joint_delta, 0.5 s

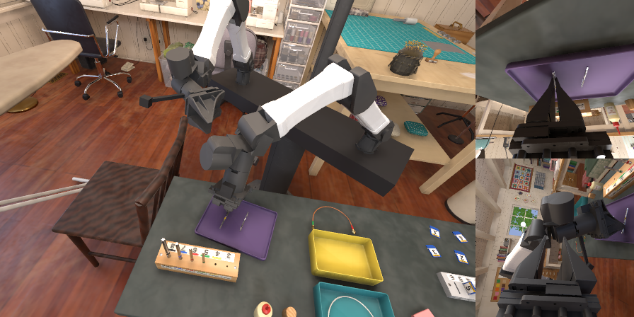R joints 19 34 101 -35 25 -105, 552 13 227, 10 99 -8, 9 -9 -99, 28. L joints 21 55 60 44 106 37, 570 128 18, 42 14 -90, -33 94 -1, 2. Camera 821 329 547, -55 -43 -72, -69 72 9

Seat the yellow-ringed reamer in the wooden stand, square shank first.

L500491500524499500498
